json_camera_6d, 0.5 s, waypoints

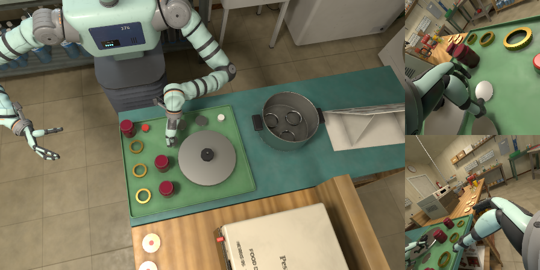R -503 26 945, 95 7 31, 6 92 -39, 81, tips 13 -10 103, 18 89 104, 3 90 105. L -129 11 1126, -3 39 92, 6 -92 39, 36, tips 13 -6 95, 13 -73 96, 5 -36 63. Base. Camera 1085, 3 -39 -92
{"right": {"position": [-0.503, 0.026, 0.945], "rotation": [0.307, -0.386, -0.870, 0.061, 0.920, -0.387], "gripper": 0.081, "thumb": [0.013, -0.010, 0.103], "index": [0.018, 0.089, 0.104], "middle": [0.003, 0.090, 0.105]}, "left": {"position": [-0.129, 0.011, 1.126], "rotation": [-0.997, -0.072, -0.005, 0.065, -0.918, 0.392], "gripper": 0.036, "thumb": [0.013, -0.006, 0.095], "index": [0.013, -0.073, 0.096], "middle": [0.005, -0.036, 0.063]}, "base": [0.000, 0.000, 0.000]}

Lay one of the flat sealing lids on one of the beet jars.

{"right": {"position": [-0.503, 0.026, 0.944], "rotation": [0.307, -0.386, -0.870, 0.061, 0.920, -0.387], "gripper": 0.081, "thumb": [0.013, -0.010, 0.103], "index": [0.018, 0.089, 0.104], "middle": [0.003, 0.090, 0.105]}, "left": {"position": [-0.129, 0.025, 1.159], "rotation": [-0.998, -0.069, 0.002, 0.065, -0.918, 0.392], "gripper": 0.037, "thumb": [0.013, -0.005, 0.095], "index": [0.013, -0.073, 0.096], "middle": [0.005, -0.036, 0.063]}, "base": [0.000, 0.000, 0.000]}
